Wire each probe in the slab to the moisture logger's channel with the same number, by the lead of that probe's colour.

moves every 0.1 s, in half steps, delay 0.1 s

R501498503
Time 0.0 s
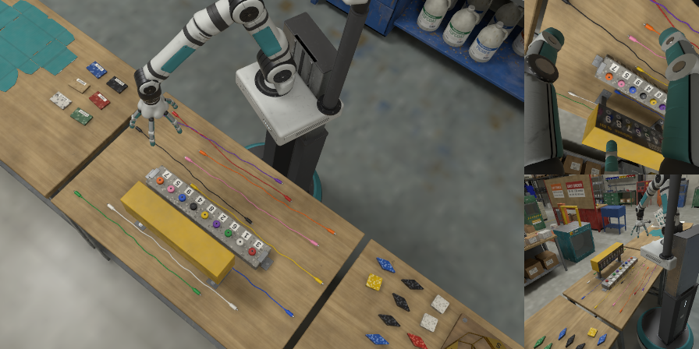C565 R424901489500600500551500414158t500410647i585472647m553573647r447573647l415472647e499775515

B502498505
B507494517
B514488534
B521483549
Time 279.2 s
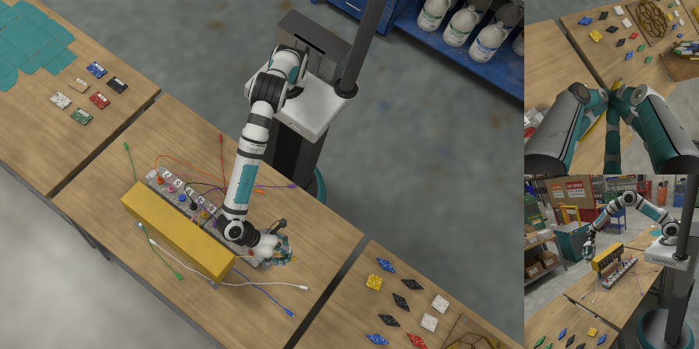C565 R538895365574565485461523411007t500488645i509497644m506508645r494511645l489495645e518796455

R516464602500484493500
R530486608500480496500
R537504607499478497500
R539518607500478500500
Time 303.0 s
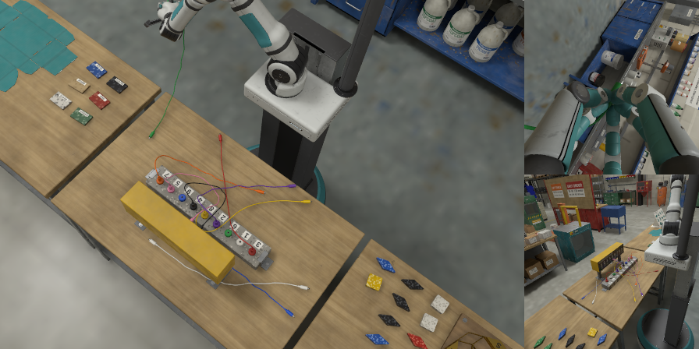C565 R429896624490545589558430542008t500488645i509496644m506509644r494512644l489494644e487783543

R579504583505506480500
R586506571503506479500
R592508533501500475500
R592512489497492470500
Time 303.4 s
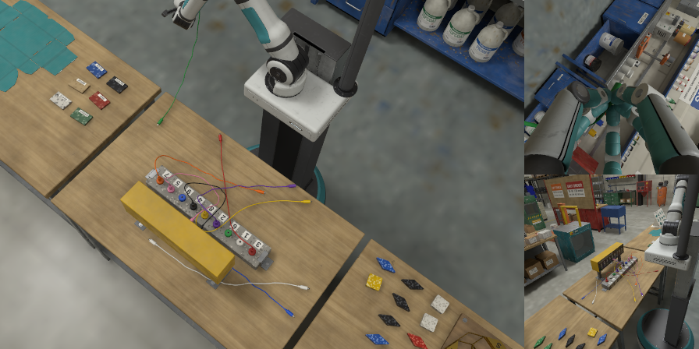C565 R446898641500543590548421538008t500488645i509496644m506509644r494512644l489494644e490785553

R562518441494482466500
R523524409495470465500
R482528397496462467500
R456530398497460470500
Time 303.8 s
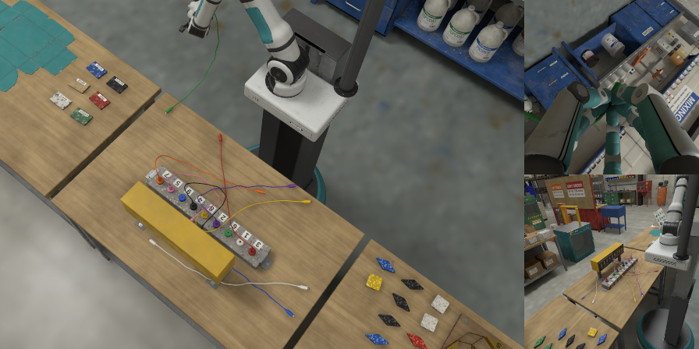C565 R456902628496546588520414546008t500488645i509496644m506509644r494512644l489494644e495781550

R438526404499458474500
R433524409503458476500
R433520409503458479500
R435518409503456479500
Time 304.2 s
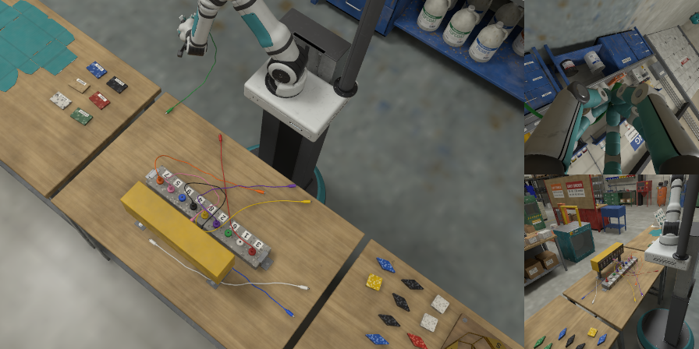C565 R443908608479548585488413547008t500488645i509496644m506509644r494512644l489494644e489782542

R439516406505456480500
R441514403506456482500
R445514400507456483500
R453512405507460483500
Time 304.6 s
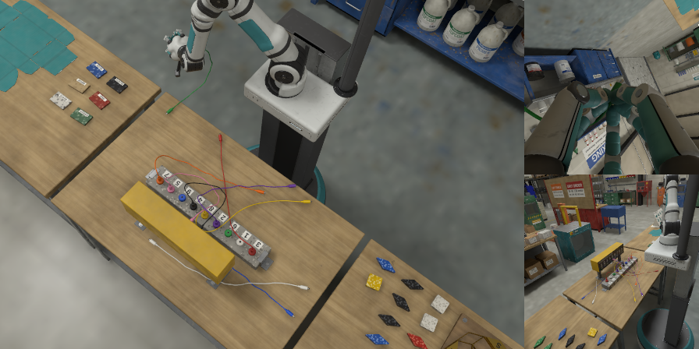C565 R429911587460550577462414535008t500488645i509496644m506509644r494512644l489494644e484783534

R473508440503474490500
hold
R502498501500498500500
hold
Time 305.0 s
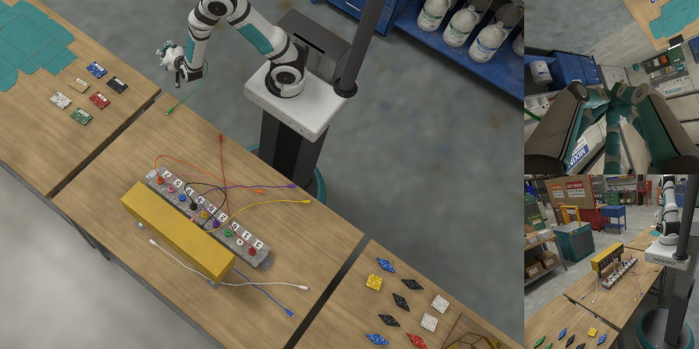C565 R423913576451550571452416526008t500488645i509496644m506509644r494512644l489494644e482784528

hold
R487504455503482495500
R471508411507466488500
R466510387511458485500
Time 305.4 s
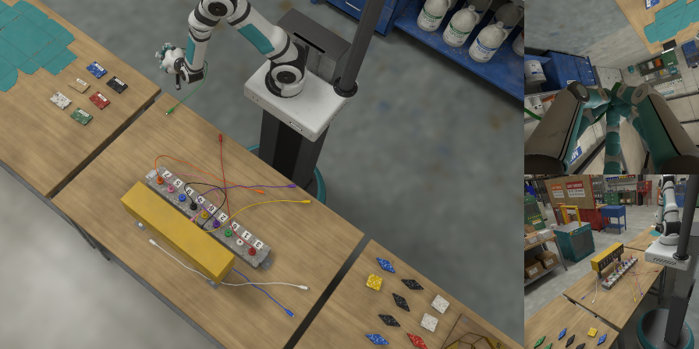C565 R421914571447551568448417521008t500488645i509496644m506509644r494512644l489494644e482784527

R471510388513456486500
R477510389513456486500
R481508389512458488500
R487508388512458488500
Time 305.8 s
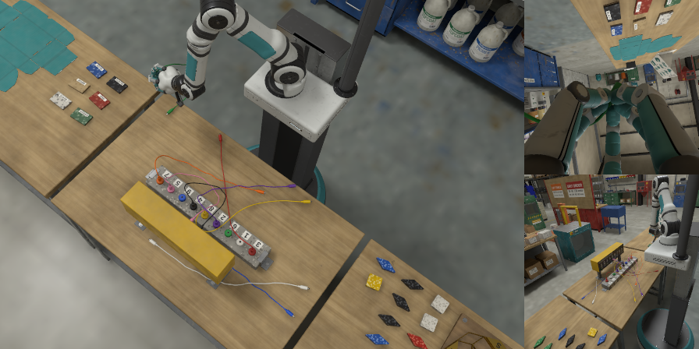C565 R414916546433551554437423495008t500488645i509496644m506509644r494512644l489494644e481785516

R494510388513456489500
R499510388512456491500
R503508388511458493500
R507506388513458494500
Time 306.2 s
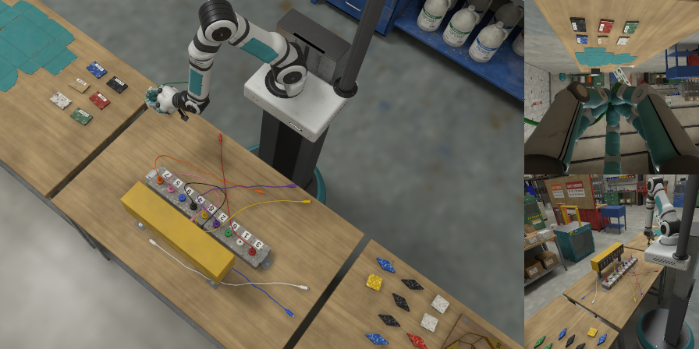C565 R413918521423552536437429468008t500488645i509496644m506509644r494512644l489494644e481786506

R512508389513458494500
R519508388513458494500
R525508390513458494500
R532508394514458496500
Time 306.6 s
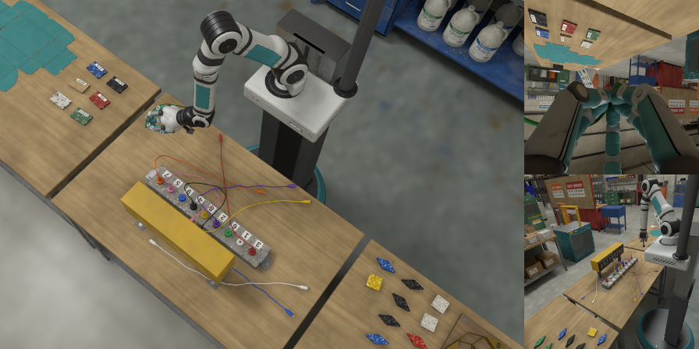C565 R415920497417553517448437443008t500488645i509496644m506509644r494512644l489494644e484787496

R536508396513458498500
R542508397513458498500
R546510397513458498500
R552510400513458498500
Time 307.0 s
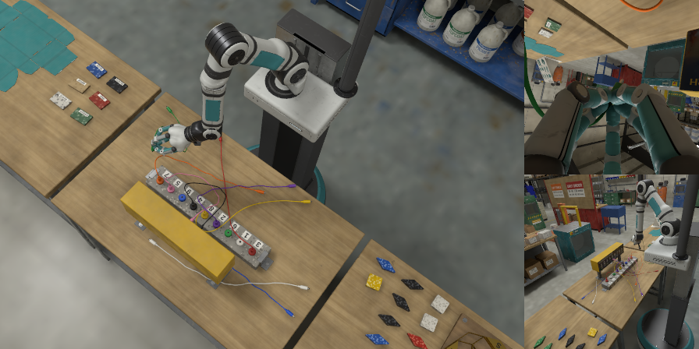C565 R423922473416554497467445424008t500488645i509496644m506509644r494512644l489494644e488788486

R557510403513460498500
R561510408512460500500
R565512408512460500500
R569514413512460500500
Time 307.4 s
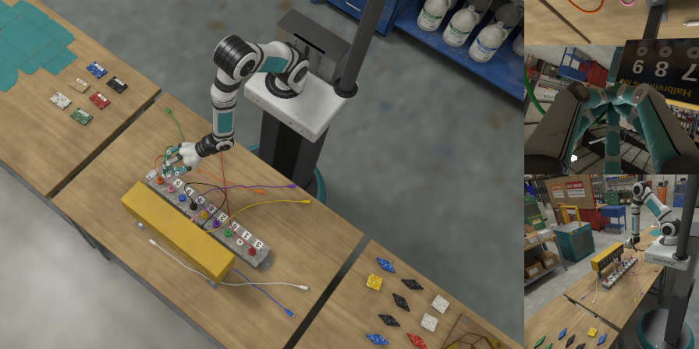C565 R435925452420556478491453412008t500488645i509496644m506509644r494512644l489494644e494789476

R573514415511460502500
R578516423511460502500
R584516429511460502500
R590516437511460502500
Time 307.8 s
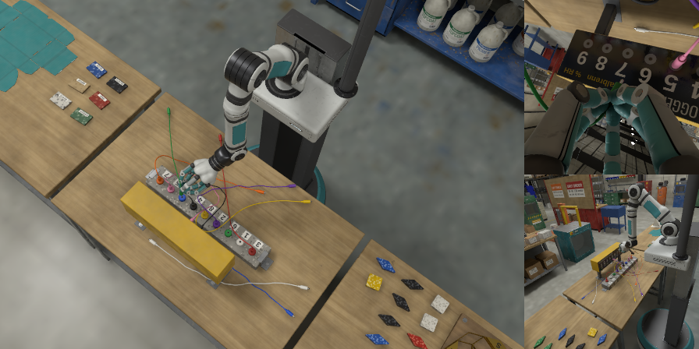C565 R452929433428558461518461410008t500488645i509496644m506509644r494512644l489494644e502791468

R594514442511460502500
R599512449511460502500
R602512456511462502500
R601518462511462502500
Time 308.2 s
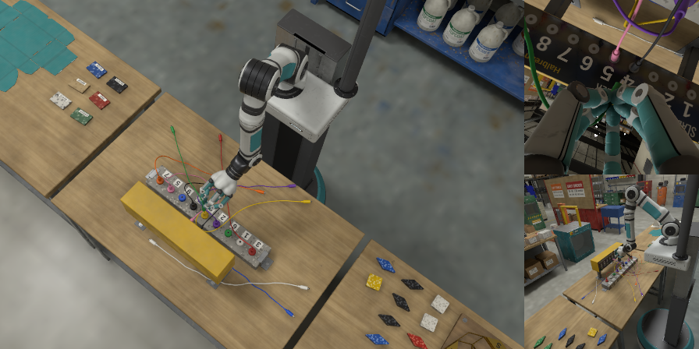C565 R473932420441560447544469416008t500488645i509496644m506509644r494512644l489494644e511793461

R594530467511464502500
R571552474511470502500
R546568481511478502500
R519568491509488501500
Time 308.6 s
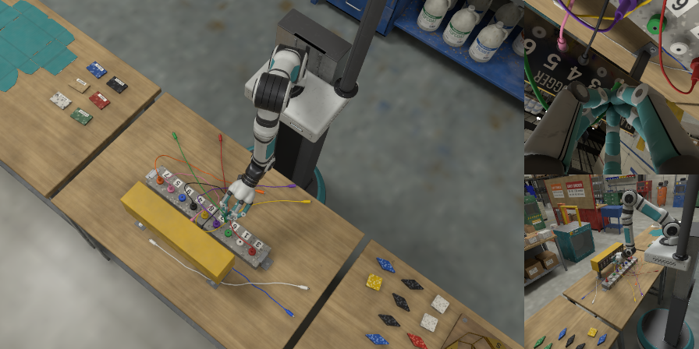C565 R491941413453564440563476426008t500488645i509496644m506509644r494512644l489494644e520797453

R504558498505496499500
R497542501504498498500
R499530502
R499524502503500499500
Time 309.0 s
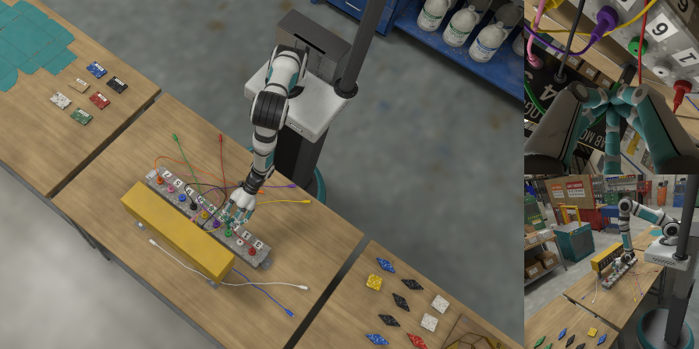C565 R492953411455567441566479427008t500488645i509496644m506509644r494512644l489494644e519808446

R499524502
R497520501
R499516502
R499508502
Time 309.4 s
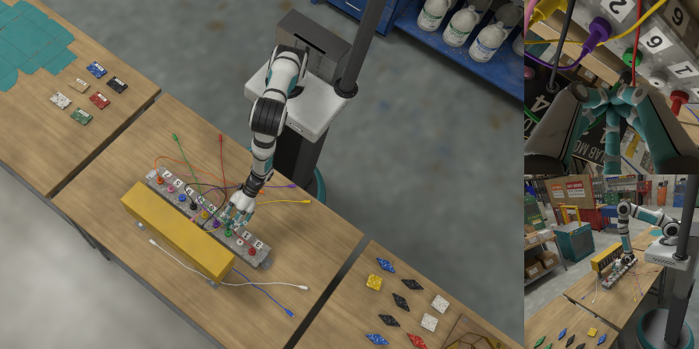C565 R492958411455568442565480427008t500488645i509496644m506509644r494512644l489494644e519813443

hold
hold
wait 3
R497498505
hold
